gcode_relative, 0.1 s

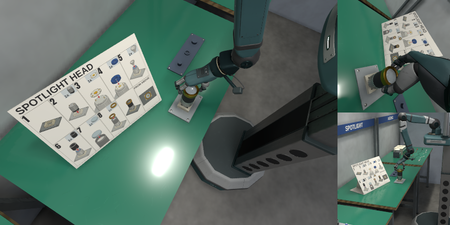R 391 147 131, 8 -10 -99, 85 52 1, 62, tips 15 8 125, 24 85 126, 7 85 125. Camera 345 534 757, 11 -39 -92, -89 -45 8

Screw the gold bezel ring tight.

G91 G1 X-0.8 Y0.5 Z-0.2 A-5.3 B-4.9 C8.5 S62.3
